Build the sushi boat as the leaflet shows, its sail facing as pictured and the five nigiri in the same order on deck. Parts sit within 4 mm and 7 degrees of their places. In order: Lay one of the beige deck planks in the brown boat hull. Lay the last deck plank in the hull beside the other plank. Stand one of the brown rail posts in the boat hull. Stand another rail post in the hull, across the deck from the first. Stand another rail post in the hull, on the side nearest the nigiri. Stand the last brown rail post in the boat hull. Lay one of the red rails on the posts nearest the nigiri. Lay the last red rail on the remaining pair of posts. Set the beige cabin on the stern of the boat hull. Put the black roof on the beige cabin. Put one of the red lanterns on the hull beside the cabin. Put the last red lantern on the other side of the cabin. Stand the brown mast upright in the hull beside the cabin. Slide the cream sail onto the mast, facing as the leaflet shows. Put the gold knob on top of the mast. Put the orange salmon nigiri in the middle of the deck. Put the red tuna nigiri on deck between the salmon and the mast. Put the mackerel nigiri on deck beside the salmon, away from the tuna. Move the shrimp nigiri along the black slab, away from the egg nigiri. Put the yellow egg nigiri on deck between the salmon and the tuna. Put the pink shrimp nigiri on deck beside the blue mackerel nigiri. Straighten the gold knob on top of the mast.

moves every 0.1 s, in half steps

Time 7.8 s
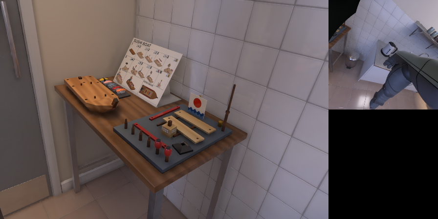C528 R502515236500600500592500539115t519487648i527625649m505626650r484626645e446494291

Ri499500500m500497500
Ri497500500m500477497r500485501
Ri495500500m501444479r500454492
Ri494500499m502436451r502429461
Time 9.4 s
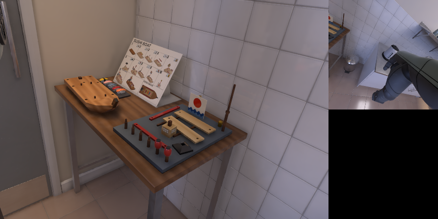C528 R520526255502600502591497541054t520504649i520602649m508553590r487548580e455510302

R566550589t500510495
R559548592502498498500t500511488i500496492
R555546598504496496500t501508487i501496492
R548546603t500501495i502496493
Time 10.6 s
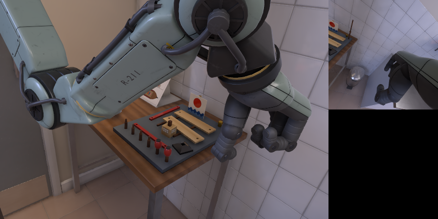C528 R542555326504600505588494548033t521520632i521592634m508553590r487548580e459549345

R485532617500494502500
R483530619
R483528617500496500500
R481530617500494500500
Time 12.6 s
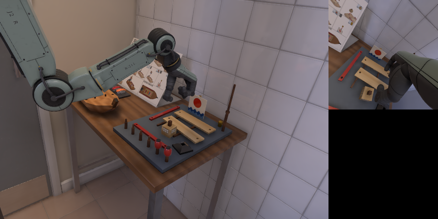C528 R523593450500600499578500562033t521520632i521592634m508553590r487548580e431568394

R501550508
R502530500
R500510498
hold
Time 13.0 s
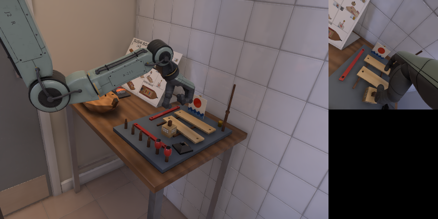C528 R523601451500600500578500562033t521520632i521592634m508553590r487548580e429569393

hold
R503510508
R504524520
R505538535
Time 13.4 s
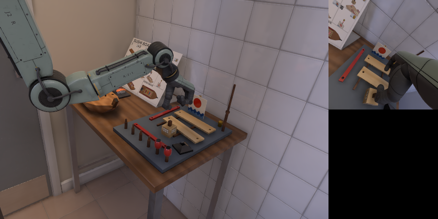C528 R524603453500600500578500562033t521520632i521592634m508553590r487548580e429569393

R506548543
R507552537
R504550524502500500500
R501540510
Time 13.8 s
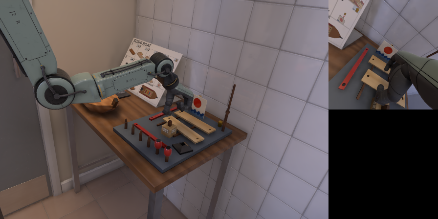C528 R525614461500600500578500562033t521520632i521592634m508553590r487548580e431568396

R500528502500500500500
R500514500
R500504500
hold
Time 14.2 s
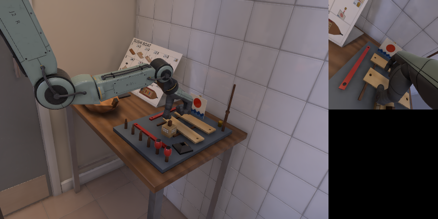C528 R525618461500600500578500563033t521520632i521592634m508553590r487548580e431568396

hold
R500500500
hold
R500502500
R498510500
R498520500
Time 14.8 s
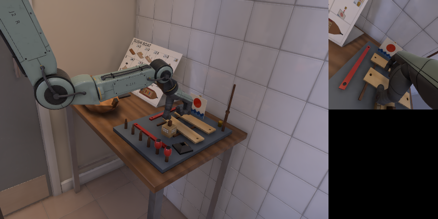C528 R525619461500600500578500562033t521520632i521592634m508553590r487548580e430568396

R498526500
R500524500500500498500
R500520500
R500516500
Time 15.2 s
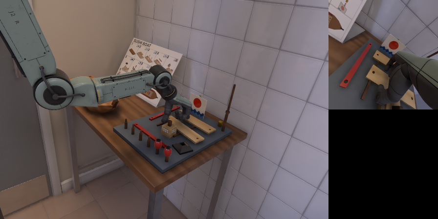C528 R525624461500600500578500562033t521520632i521592634m508553590r487548580e430568396

R500512500
R500506500
R500502500
hold
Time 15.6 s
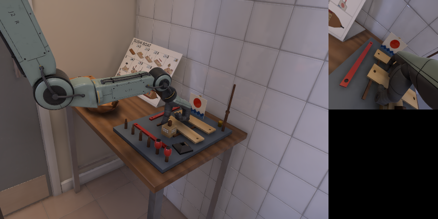C528 R525626461501600500578500562033t521520632i521592634m508553590r487548580e430568396

Rt501504497i501497497
Rt501505497i501495497
hold
Rt500500501i500499500m500500499r500500499
Rt500501501i500498500m500500497r500500497
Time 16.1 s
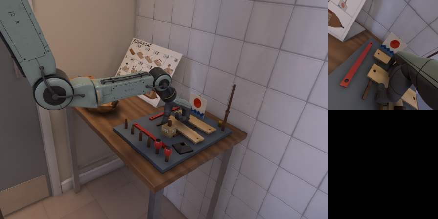C528 R525626461501600500578500562029t522523630i522589632m508553589r487549579e430568396

Rm500500496r500500496
Rt500502500i500497499m500500496r500500496
Rm500500496r500501497
Rr500501498
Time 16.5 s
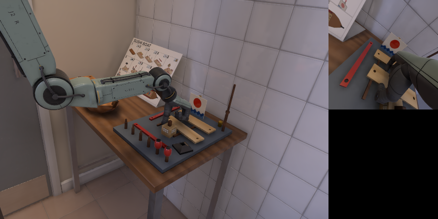C528 R525626461501600500578500562028t521524630i522589631m508553584r487549574e430568396

Rt500502499
Rm500500499r500500499
R500490500
R500470500t501505498i501495498
R496444502t501506498
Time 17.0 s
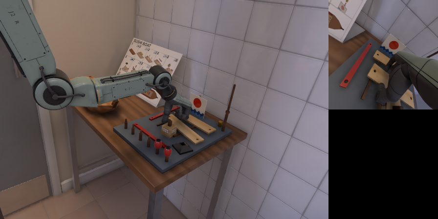C528 R525623461501600500578500562028t522524630i522588631m508553582r487549573e430568395

R487418507i501494498m500500499r500500499
R466418521t500507498m500500498r500501498
R438444538i501493498m500500497r500501498
R417470552500500500500t500507498i501493498r500501498
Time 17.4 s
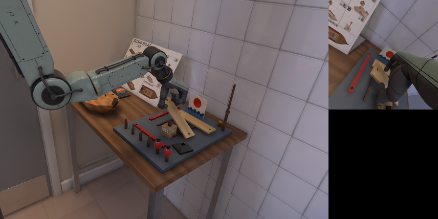C528 R517608466501600500578499562027t522525629i522588631m508553580r487550571e427569396

R408484559t501508498i501492498m500501498r500501498
R406494559t501506499i501495499m500501498r500501498
R410496556t500496501i500501501m500499511r500498510
R445498533t500498502i500499502
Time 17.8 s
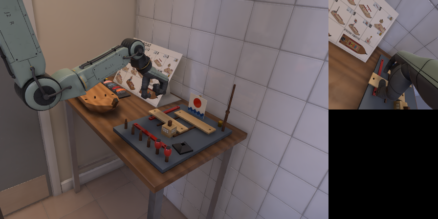C528 R497605479502600500578499562014t523533627i524579629m508553581r487550572e419570395

Rt500501501i500497502r500498508
Rm500501502
R502500500500500500500t500505500i501495500
Rt500504500i501495500
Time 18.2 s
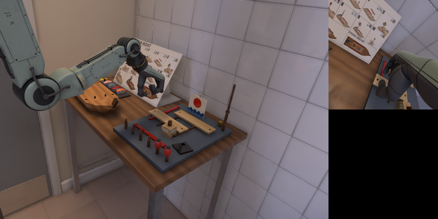C528 R495605480501600500578499562011t523534629i524576631m508552590r487548580e418570395

R498500500i501495500
Rt500502500i500495500
Rt500503500i500495500
Ri500495500
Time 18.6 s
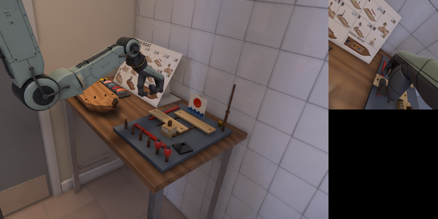C528 R495605480502600500578499562004t523538629i524569631m508553590r487548580e418570395

Rt500503500i501495500
Rt500504500i501495500
Rt499505500
Rt500505500i500498500
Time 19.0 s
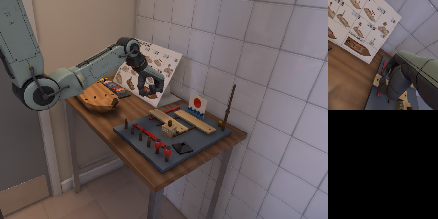C528 R495605480502600500578499562000t522542629i525564631m508553590r487548580e418570395

Rt500499500i499508500
Rt500494500i498511500
Rt500490500i498513499
Rt500490501i498511500
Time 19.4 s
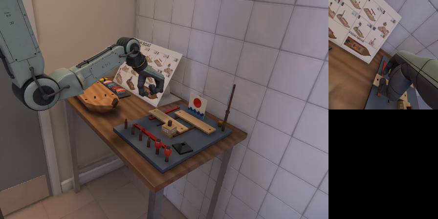C528 R495605480502600500578499562006t522538629i524574631m508553590r487548580e418570395

Rt500490501i499511500
Rt500489500i499510500
Rt499489502i498510502
Ri499507503
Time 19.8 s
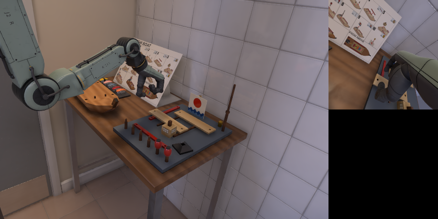C528 R495605480502600500578499562027t522524630i522588631m508553590r487548580e418570395

Ri499504502
hold
hold
hold
R506502497
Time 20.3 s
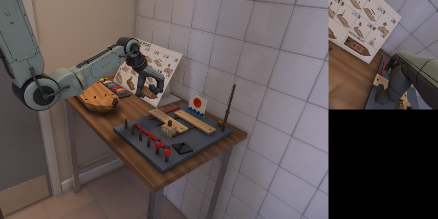C528 R495605480502600500578499562032t521521632i521592633m508553590r487548580e418570395

R521508488500498500500
R542516476500496502500
R564524466500494502500
R572530461500492500500
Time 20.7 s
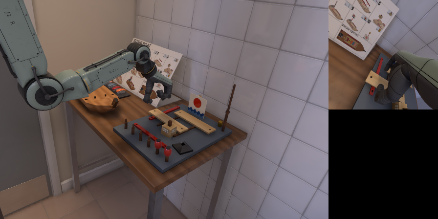C528 R506609474500600500576500565032t521521632i521592633m508553590r487548580e421570395

R564536464502494500500
R545538474500496500500
R519536488500498500500
R502528498
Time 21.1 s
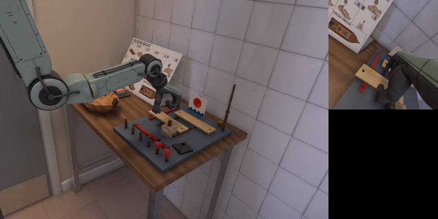C528 R513618469499600500574500568032t521521632i521592633m508553590r487548580e425569396

R498514500
hold
hold
R500512500
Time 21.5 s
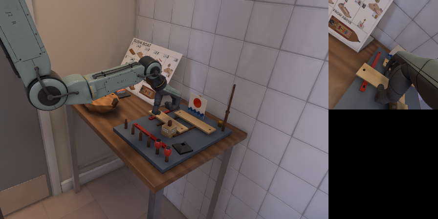C528 R513619469500600501574500567032t521521632i521592633m508553590r487548580e425569395

R500522500502500500500
R498526500
R500522500
R500520502
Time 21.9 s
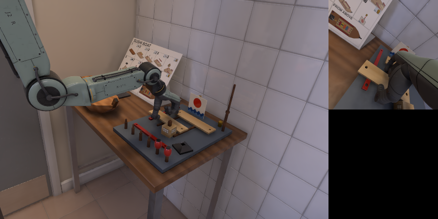C528 R513624469500600501574500567032t521521632i521592633m508553590r487548580e425569395

R500516502
R498512500
R500506500
hold
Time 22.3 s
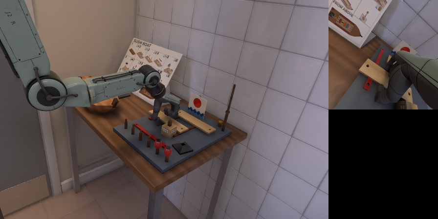C528 R513627470500600501574499567032t521521632i521592633m508553590r487548580e424569395

hold
R500500500t501502497i501498497
Rt501505497i501495497
Ri501495498
Rt499502501i500498501m500500499r500500499
Rt499504501i500495500m500500496r500500497
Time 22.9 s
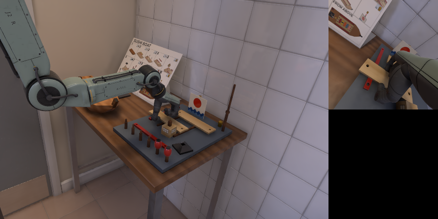C528 R513627470500600501574499567030t522523630i522590632m508553589r487548579e425569395

Rt500507499i501492498r500500496
Rm500500496r500500496
Rm500500496r500500496
Rm500500496r500500497
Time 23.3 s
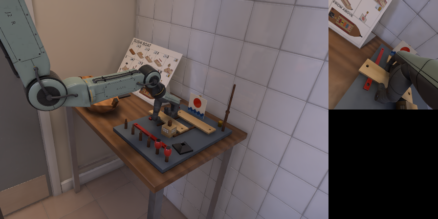C528 R513627470500600501574499567028t521524630i522589631m508553583r487548574e425569395

Rm500500496r500500497
Rm500500496r500501497
R500496500
R500480500m500500497r500501497
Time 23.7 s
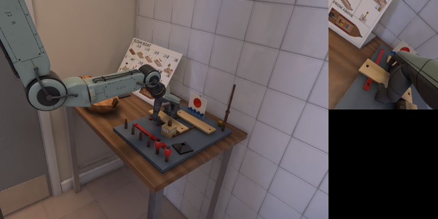C528 R513626470500600501574500567028t521524630i522589631m508553579r487549571e425569395

R500456500
R500426500t501508497i501493497m500501498r500501498
R500402500
R500392500m500501499r500502499
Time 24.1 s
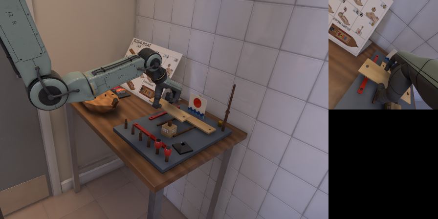C528 R513608470500600502574499567029t522523630i522588630m508554576r487550568e425569395

R498390500
R490390497
R476394496498502502500
R451410491
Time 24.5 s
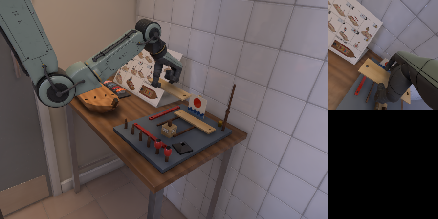C528 R509584469500600501575499567029t522524630i522588630m508554576r487552568e429568399

R425426489500502500500
R405450485
R395472482
R391492482
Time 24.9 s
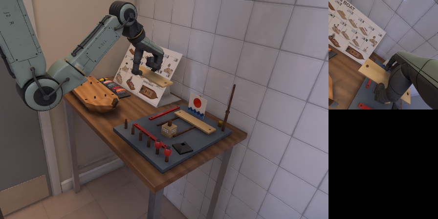C528 R488575466501600502575498566029t522524630i522588630m508554576r487552568e421570395

R389504483
R389512489500502502500
R390516495
R397516504
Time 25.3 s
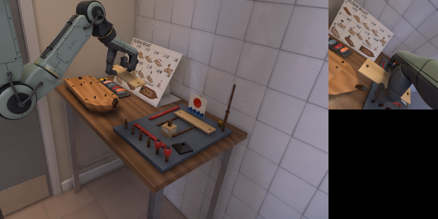C528 R464577464501600502576498565029t522524630i522588630m508554576r487552568e407571383

R408516515
R415518530
R422516543500500500500
R426516555
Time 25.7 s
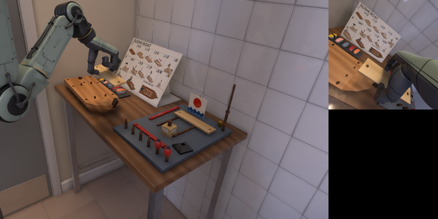C528 R445581471502600502576497565029t522524630i522588630m508554576r487552568e406571377

R431516572500502502500
R437516586
R450516598
R460516601
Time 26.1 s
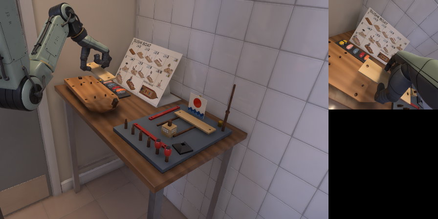C528 R433585491501600501577498564029t522524630i522588630m508554576r487552568e408571391

R462514603500500500500
R464514603
R466522601502500500500
R471538594
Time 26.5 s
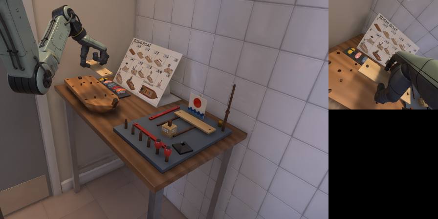C528 R425589514502600501577498564029t522524630i522588630m508554576r487552568e406568410

R479564574
R485584549502502500500
R494592522
R502586504504500500500
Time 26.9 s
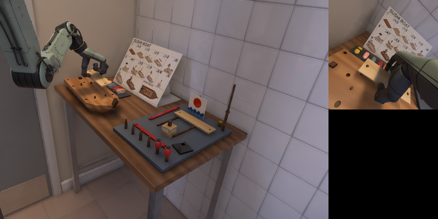C528 R422608523502600500578498563029t522524630i522588630m508554576r487552568e405566417

R504566496
R504542496
R502520498
R502506498
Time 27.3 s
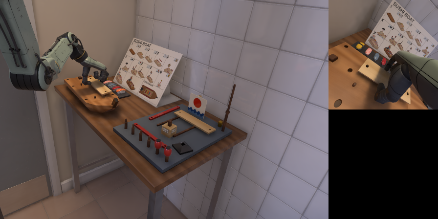C528 R422615523502600502578497563029t522524630i522588630m508554576r487552568e405566414

hold
Rt501509496i501494499
hold
R500500500
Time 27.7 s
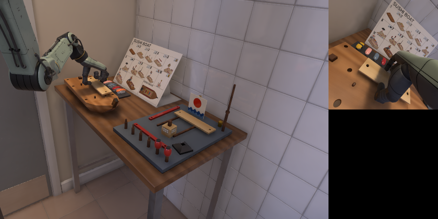C528 R422615523502600502578497563028t522524629i522589631m508554576r487552568e405566414

R500502500498500502500
R500504500491502505500
R502504500487502509500
R504502502485502511500
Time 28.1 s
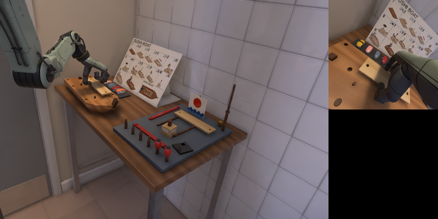C528 R422616523497600495578506562028t523524629i522589631m508554576r487552568e406565417

R502506502485502511500
R502506502491502507500
R500508500
R498508500
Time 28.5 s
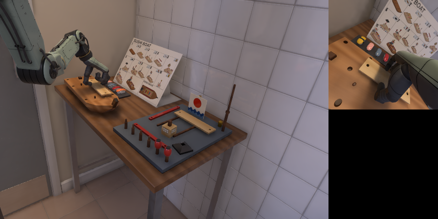C528 R422618523493599489579512561028t523524629i522589631m508554576r487552568e407564421

R500508500
R500508500
R500508500
R500510500
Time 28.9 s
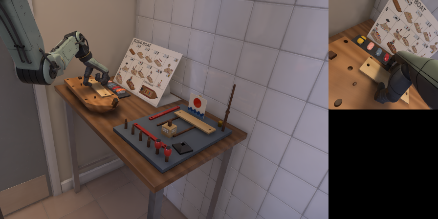C528 R422619523493599490579512561028t523524629i522589630m508554576r487552568e407564421

R500512500
R500512500
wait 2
R500506500
R500502500
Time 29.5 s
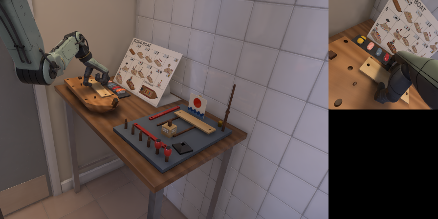C528 R422619523493599490579512561028t523524629i522589630m508554576r487552568e407564421

R498502500498498500500
R498502498500496500500
R496502496500496500500
R496502496500496500500t500507498
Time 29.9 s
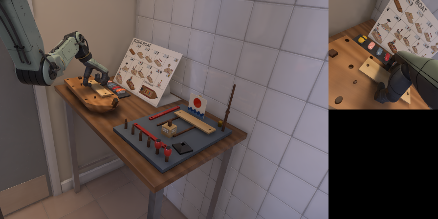C528 R422619522493599490577512562028t523525629i522590631m508554576r487552568e407564420

R500500500500500500500
R502500502
R502500502500504500500
R502500502
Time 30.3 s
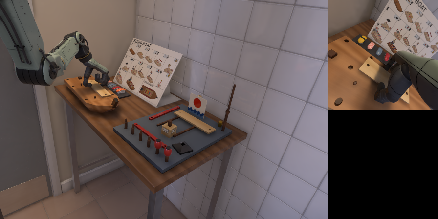C528 R422619523493599490578512561028t522525629i522590631m508554576r487552568e407564421

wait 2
R502500500
R502502500
R502504500
R502504500
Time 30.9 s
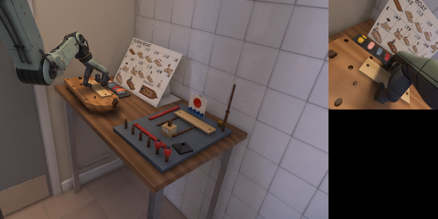C528 R422620523493599490578512561029t522524629i522589631m508554576r487552568e407564421

R500504500
R500504500
hold
hold
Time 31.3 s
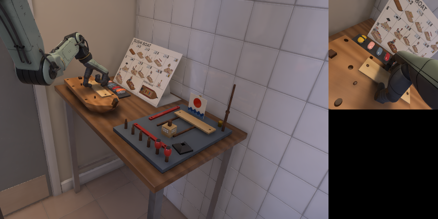C528 R422620523493599490579512561029t522524629i522589631m508554576r487552568e407564421

R500486500
R502474500
R502480502
hold
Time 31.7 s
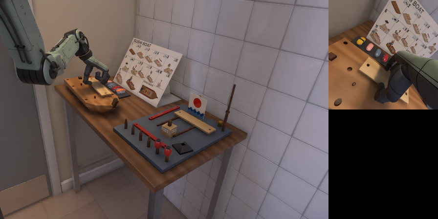C528 R422616523493599490579512561029t523524629i522589631m508554576r487552568e407564421

hold
hold
R498500500497498494500
R496502500493498487500
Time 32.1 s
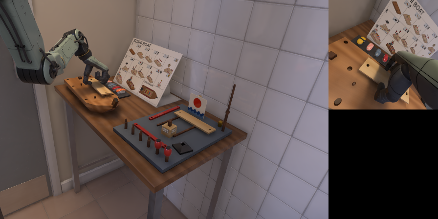C528 R422617523496599488578511561029t523524629i522589631m508554576r487552568e406564422

R496506500
R498508500
R500510498
R502508498
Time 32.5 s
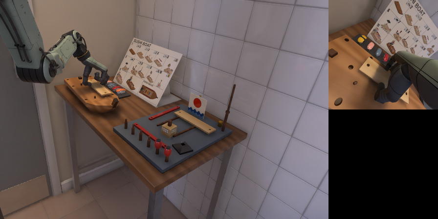C528 R422618523498599487579510561029t522524629i522589631m508554576r487552568e405563423

R500510498
R500508500
R500508500
R500506500
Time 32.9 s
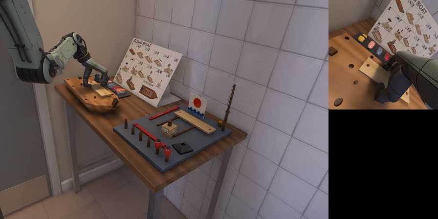C528 R422620523498599487579510561029t523524629i522589631m508554576r487552568e406563422

hold
hold
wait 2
R500502500
R500502500498498500500
